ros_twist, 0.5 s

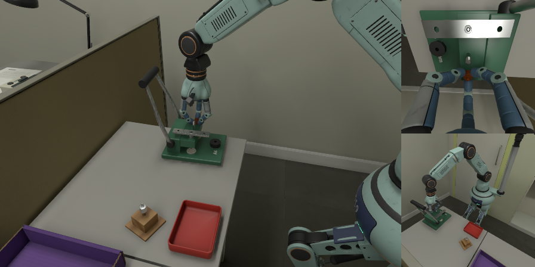R 530 -157 90, 0 -1 -100, 90 -45 1, 13, tips 0 -15 145, 12 7 146, -14 8 145. Base. Camera 325 568 557, 21 -79 -57, -97 -26 0

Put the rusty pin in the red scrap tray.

twist: {linear: {x: -0.001, y: 0.001, z: 0.020}, angular: {x: 0.00, y: 0.00, z: 0.00}}
gripper: {position: 0.000}
thumb: {thumb_x: 0.000, thumb_y: 0.012, thumb_z: -0.006}
index: {index_x: -0.016, index_y: -0.009, index_z: -0.013}
middle: {middle_x: 0.014, middle_y: -0.007, middle_z: -0.011}
cmd_vel: {linear: {x: 0.000, y: 0.000}, angular: {z: 0.000}}
